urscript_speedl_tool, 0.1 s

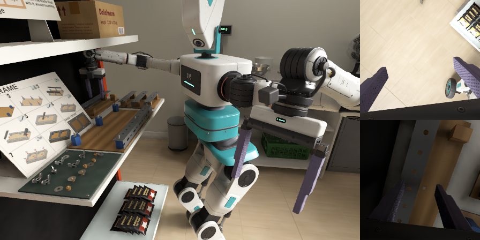R -513 367 1216, -5 99 10, 100 5 1, 59. L 177 314 350, -20 96 -18, -67 0 74, 128. Base. Camera 435, -1 40 92, 100 1 0

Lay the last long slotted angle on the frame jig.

speedl(in_tool([0.026, -0.051, 0.010, -0.17, 0.00, 0.39]), a=5) # right
rq_move(137) # right
speedl(in_tool([0.000, 0.000, 0.000, 0.00, 0.00, 0.00]), a=5) # left
rq_move(0) # left
set_base([0.000, 0.000, 0.00])
